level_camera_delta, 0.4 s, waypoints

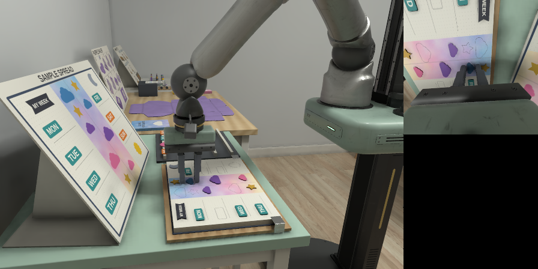R -26 322 616, 0 100 0, -99 0 -16, 23. Base. Camera 356, 0 33 94, 100 -1 0

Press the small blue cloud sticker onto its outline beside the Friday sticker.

R500494500500500500477 B500499500
